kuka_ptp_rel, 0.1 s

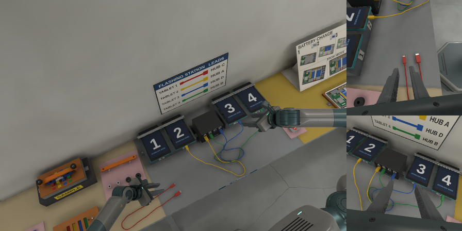R joints 69 67 -71 132 -126 68 51, 597 -288 1065, 60 19 -77, 29 -96 0, 55. L joints 75 61 -101 106 -77 42 -50, 553 245 892, 9 -57 -82, -99 -16 0, 27. Torso joints 788. Base. Camera 110 217 2179, 52 -14 -84, -43 -90 -11

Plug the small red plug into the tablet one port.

R: PTP_REL {A1 0.35, A2 2.80, A3 0.80, A4 -1.31, A5 4.22, A6 -1.82, A7 -5.08}
R: GRIP(58.4)
L: PTP_REL {A1 -0.01, A2 -0.03, A3 0.01, A4 -0.05, A5 0.03, A6 0.02, A7 -0.03}
